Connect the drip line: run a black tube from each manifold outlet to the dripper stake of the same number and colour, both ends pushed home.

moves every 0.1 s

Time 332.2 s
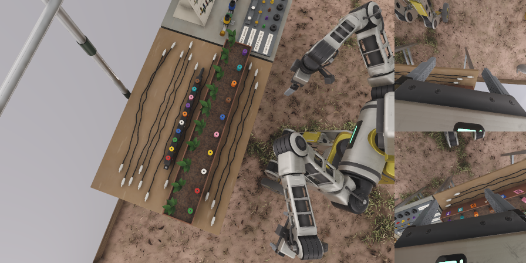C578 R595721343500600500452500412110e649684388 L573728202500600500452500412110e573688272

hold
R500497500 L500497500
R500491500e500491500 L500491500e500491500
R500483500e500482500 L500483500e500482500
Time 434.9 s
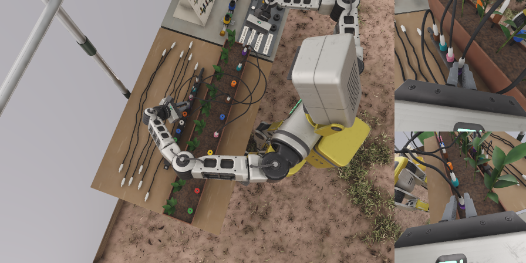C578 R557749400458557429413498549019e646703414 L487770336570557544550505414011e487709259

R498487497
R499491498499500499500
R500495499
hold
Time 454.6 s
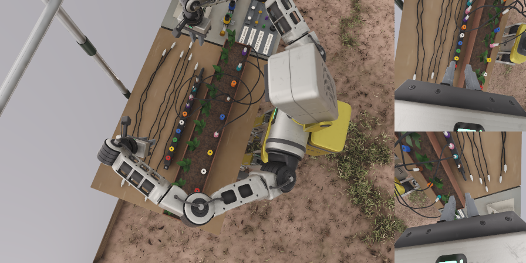C578 R499711382511599496414512550024e558672412 L454715283531590530593478470024e497670227

B489500496
B485500495
B490500497
hold
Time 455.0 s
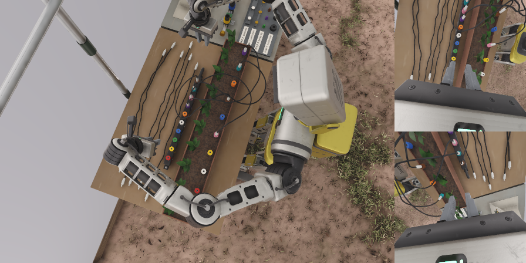C578 R506711382511599496415511551024e564672410 L459714283531590529592478469024e501670226

hold
hold
hold
hold
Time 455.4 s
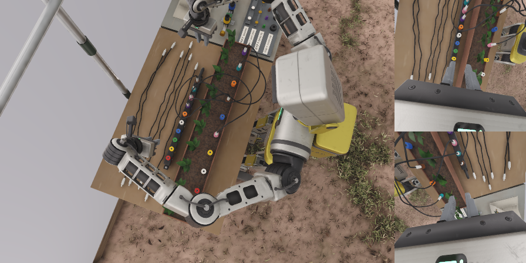C578 R505711382511599496415512551024e564672410 L458715283531590529592478469024e500670226

hold
R499502501503500500500
R499503501506500499500e498492495
R499505502511500498500e495486490
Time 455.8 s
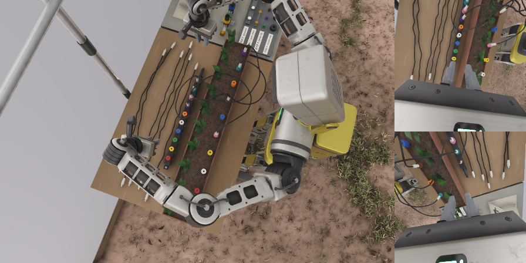C578 R505712382512599500415510551024e563670409 L458715283531590529592478469024e500670226

R498507503515499498500e491484486
R497510504517499497500e489482482
R496513506518501496500e487482479
R495519511516503493500e483494480
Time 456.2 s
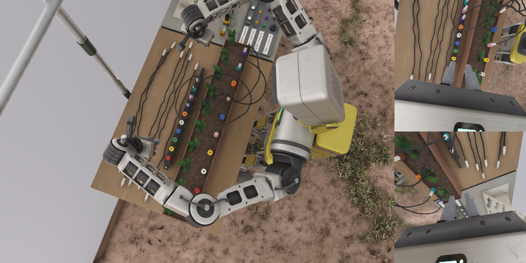C578 R503716384517595525415501553024e559663402 L458715283531590529592478469024e500670226

R493527515513505491500
R491536518510506490500
R491541519507507490500
R493546515504504494500
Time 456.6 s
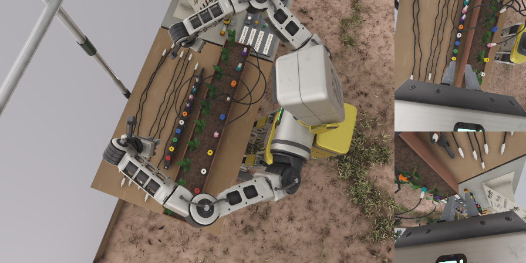C578 R500731392534587537421505561024e548671395 L458715283531590529592478469024e500670226

R495549509501499499500
R497551505498496503500
R499553503497494506500
R500553502496493506500
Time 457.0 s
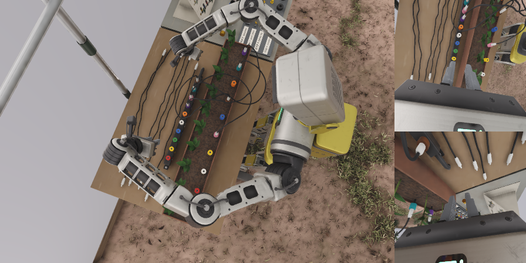C578 R498754395530588538418504557024e546682397 L458715283531590529592478469024e500670226

R499551501496493506500
R499546500497495505500
R499539500498497503500
R499528501499498502500
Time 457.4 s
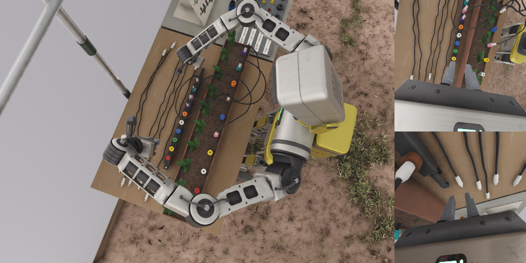C578 R498774395521591536414501550024e547692399 L458715283531590529592478469024e500670226

R500518500
R500509500
R500503499
hold
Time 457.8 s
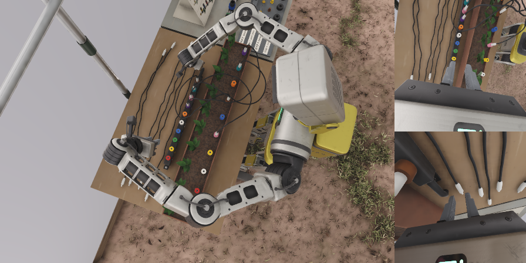C578 R498779395520591535413500550024e546695398 L458715283531590529592478469024e500670226

R500500500
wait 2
L498504495498500501500
L496510489496500502500
L494518481494500503500
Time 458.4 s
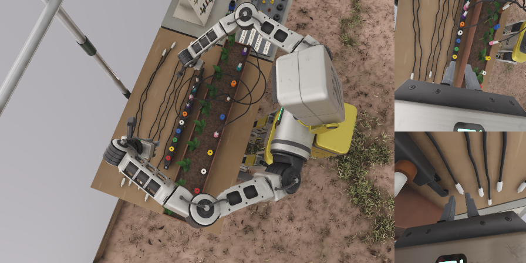C578 R498779395520591535413500550024e546695398 L457717281530592526593479469024e501670225

L492525474491499504500
L490530468489499505500
L488533465487500506500
L487535465487500507500
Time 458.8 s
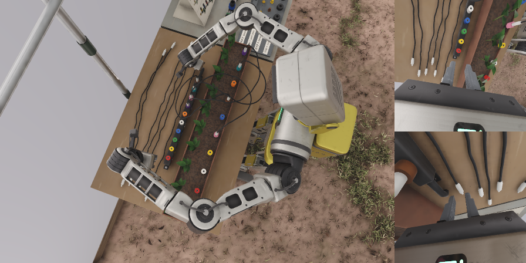C578 R498779395520591535413500550024e546695398 L453730267523597511594481473024e501673222

L487535465487499507500
L488535465486499507500
L488535465486499507500e499513494
L487536465486499507500e499519493
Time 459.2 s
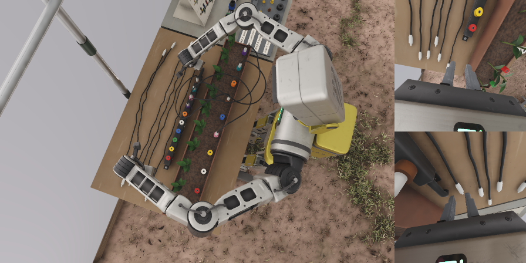C578 R498779395520591535413500550024e546695398 L448745252512599491597486478024e501678219

L487536465487499508500e498517495
L487535466487499508500e500517495
L488535467487499508500e499521496
L488536469488499508500e498520499
